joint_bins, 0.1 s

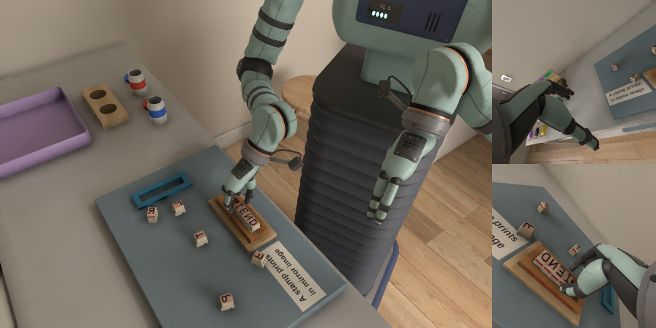R joints 11 19 -32 111 23 -108 94, 410 -171 74, 0 0 -100, 92 -40 0, 19, tips 13 18 105, 13 60 106, 5 38 53. L joints 47 37 -46 132 83 -139 125, 392 100 260, 0 0 -100, -100 0 0, 81, tips 13 10 103, 18 -89 104, 3 -90 105. Torso joints 356. Base. Camera 843 122 735, -59 -37 -71, -53 85 0

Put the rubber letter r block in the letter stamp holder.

132 141 130 131 142 136 118 72 128 129 128 128 128 128 128 129 129 128 128 128 128 128 128 128 255 128 128 128 128 128 128 128 128 128 128 128 128 128
